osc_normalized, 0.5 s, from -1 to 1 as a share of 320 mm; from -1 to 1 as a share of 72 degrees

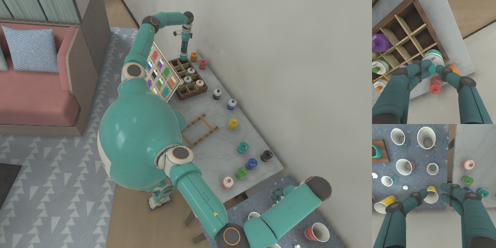R 334 -542 1109, -1 0 -100, 0 100 0, 25, tips 0 -21 145, 12 20 147, -12 20 147. L 507 571 933, -2 -2 -100, 56 83 -2, 8, tips 0 12 145, 12 -13 147, -12 -13 146. Base. Camera -148 -491 1970, 31 43 -85, 88 -47 9

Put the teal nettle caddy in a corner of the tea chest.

[0.000, 0.000, 0.000, 0.000, 0.000, 0.000, 0.61, 0.000, 0.000, 0.000, 0.000, 0.000, 0.000, 0.000, 0.000, 0.000, 0.003, -0.012, -0.057, 0.011, 0.000, 0.000, 1.00, 0.000, 0.000, 0.000, 0.000, 0.000, 0.000, 0.000, 0.000, 0.000, 0.000, 0.000, 0.000]
